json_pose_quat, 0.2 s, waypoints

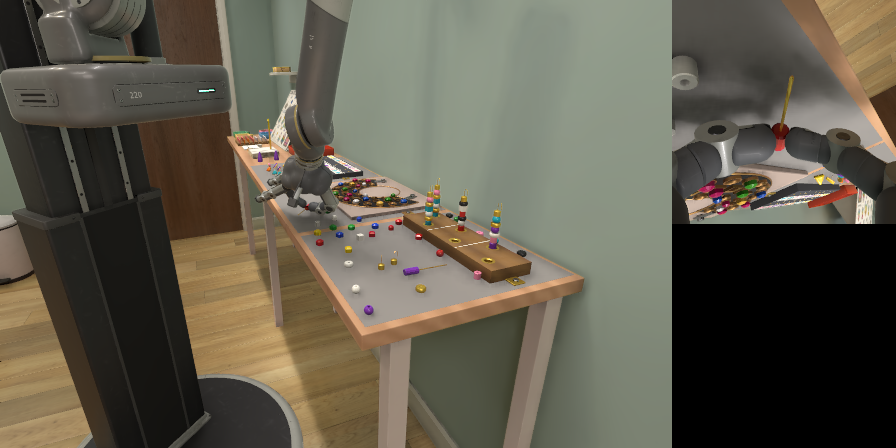R 149 376 829, -40 46 -79, -91 -27 31, 5, tips 0 -18 158, 30 116 165, 0 11 160, -30 113 167. Base. Camera 693 -368 1138, -49 79 -36, 86 51 -3
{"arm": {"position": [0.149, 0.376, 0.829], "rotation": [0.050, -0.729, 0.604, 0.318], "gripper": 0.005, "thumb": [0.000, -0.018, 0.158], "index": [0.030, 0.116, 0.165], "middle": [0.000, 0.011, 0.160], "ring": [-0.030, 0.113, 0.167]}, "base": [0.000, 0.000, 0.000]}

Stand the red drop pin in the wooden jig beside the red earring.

{"arm": {"position": [0.166, 0.369, 0.844], "rotation": [-0.021, -0.567, 0.753, 0.333], "gripper": 0.000, "thumb": [0.000, -0.015, 0.157], "index": [0.030, 0.117, 0.163], "middle": [0.000, 0.007, 0.158], "ring": [-0.030, 0.117, 0.163]}, "base": [0.000, 0.000, 0.001]}
